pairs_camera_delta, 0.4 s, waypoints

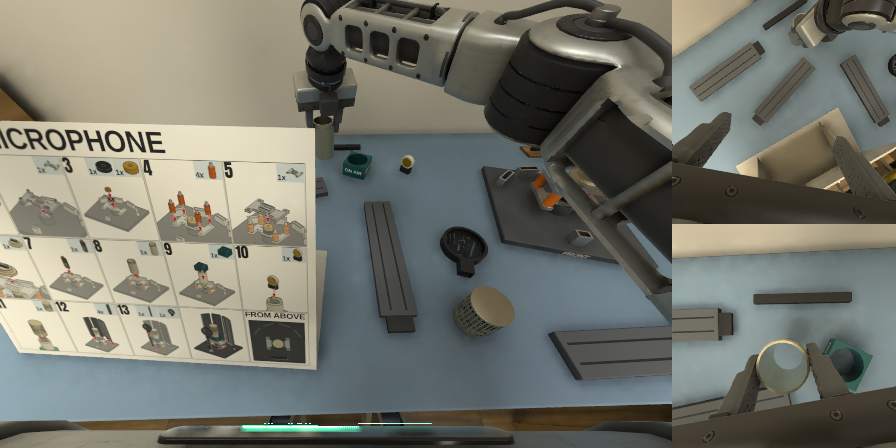R -29 -222 515, -9 32 94, 97 -18 15, 48. L -196 -264 225, 18 48 86, 70 55 -45, 110. Base. Head 0 50. Camera 363, 0 -64 -77

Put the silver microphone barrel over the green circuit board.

R: position x=+132 y=-4 z=-74 rotation rx=-1.9 ry=+7.2 rz=+9.1 grip=-4 | L: position x=+1 y=+0 z=+0 rotation rx=+0.0 ry=+0.0 rz=+0.0 | base forward=+0 left=+0 turn_left=+0.0
